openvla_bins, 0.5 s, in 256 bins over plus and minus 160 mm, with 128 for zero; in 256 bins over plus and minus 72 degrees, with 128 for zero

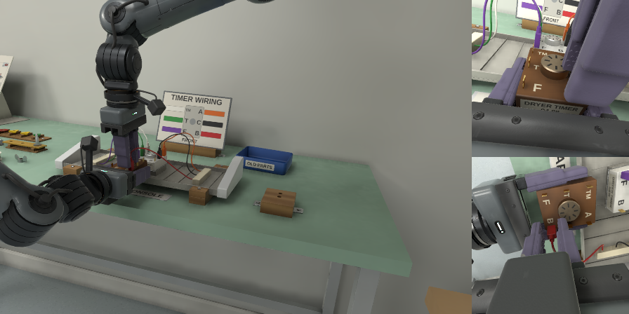R -239 5 715, -5 92 39, 26 -36 89, 21. L -248 32 775, 25 -20 95, 96 15 -22, 62. Base. Camera 309, 7 -95 -30

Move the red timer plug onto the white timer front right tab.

127 128 128 128 128 128 0 128 128 128 128 128 128 141 128 128 128
